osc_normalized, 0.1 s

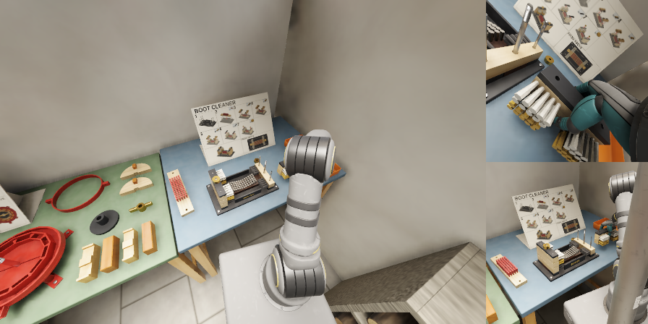R 468 -212 64, -3 3 -100, 97 22 -2, 24, tips 13 21 104, 20 58 105, 5 58 105. Base. Camera 17 139 658, 66 -16 -74, -23 -97 0

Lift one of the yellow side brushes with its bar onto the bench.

[-0.001, -0.002, -0.046, 0.000, 0.000, 0.000, 0.76, 0.000, 0.000, 0.000, 0.000, 0.000, 0.000, 0.000, 0.000, 0.000, 0.000, 0.000, 0.000]
